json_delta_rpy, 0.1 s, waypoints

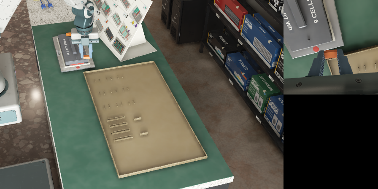R 471 141 71, 1 1 -100, 98 -19 1, 25. Base. Camera 219 -1300 1105, 25 71 -65, 95 -30 4

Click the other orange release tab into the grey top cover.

{"arm": {"position": {"x": -20.0, "y": 17.7, "z": -0.2}, "rotation": {"roll": -0.1, "pitch": 0.1, "yaw": 5.5}, "grip": 0.00}, "base": {"forward": 0.1, "left": 0.0, "turn_left": 0.0}}
